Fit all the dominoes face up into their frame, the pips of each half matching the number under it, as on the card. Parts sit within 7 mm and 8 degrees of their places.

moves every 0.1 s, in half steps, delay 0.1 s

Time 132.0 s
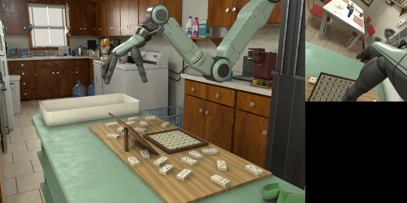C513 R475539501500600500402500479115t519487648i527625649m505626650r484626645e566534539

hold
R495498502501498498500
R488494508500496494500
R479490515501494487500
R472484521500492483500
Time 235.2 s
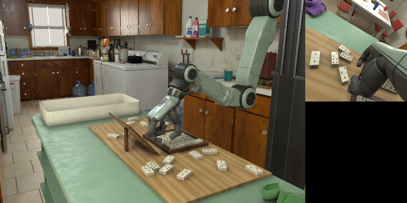C513 R512593486514599495408511463016t522531629i523581630m507553589r486548580e597565548

R505492510500496500500
R502496505
hold
hold
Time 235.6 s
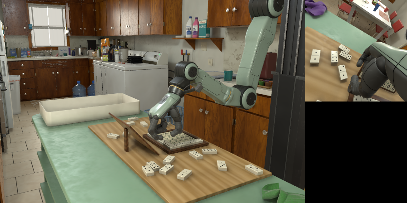C513 R513592488514599495409511461016t522531629i523581630m507553589r486548580e598566549

hold
R497508490501498503500
R495518481503496508500
R488526470506496511500
R481528460509496514500
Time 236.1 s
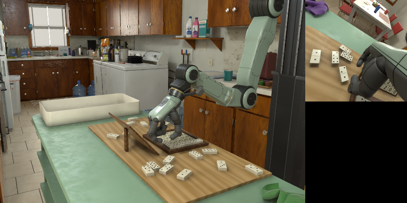C513 R512595486511599497409509460016t522531629i523581630m507553589r487548580e598566548

R471526452511498515500
R462524453513498516500
R458518464514496514500
R459514478511496511500
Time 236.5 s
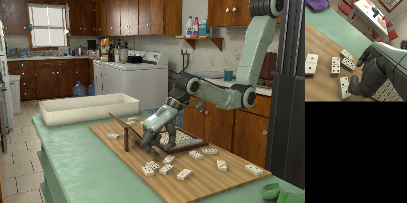C513 R504601476500600507409503458016t522531629i523581630m507553589r487548580e595564543

R466510489508494507500
R474504496504494506500
R485500501
R496500500
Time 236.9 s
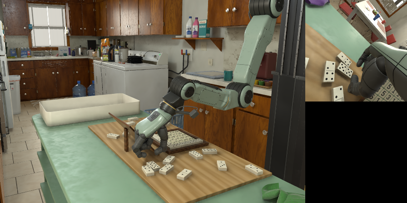C513 R497602474495599512411501455016t522531629i523581630m507553589r486548580e590561538

R500500500500500500500
hold
R501502496
R510516485
R516530474502500501500
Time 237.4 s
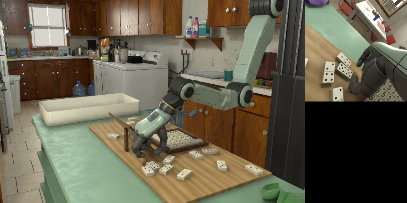C513 R497603473495599512411501455016t522531629i523581630m507553589r486548580e590561538

R515532478
R508524486
R501514496
R502506501i500500501
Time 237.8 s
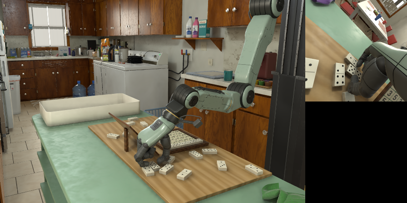C513 R499609469494599513411501455016t522531629i523581629m507553589r486548580e591561536

hold
Rt500502500
Rt500505500i500496501
hold
hold
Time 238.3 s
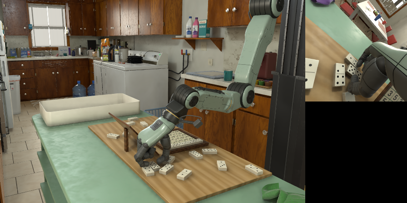C513 R499609469494599513411500455014t522533629i523580630m507553589r487548580e591561537

Rt500502500i501496501
Ri501496501
Rt500501500i500496501
Rt500502500i500496501
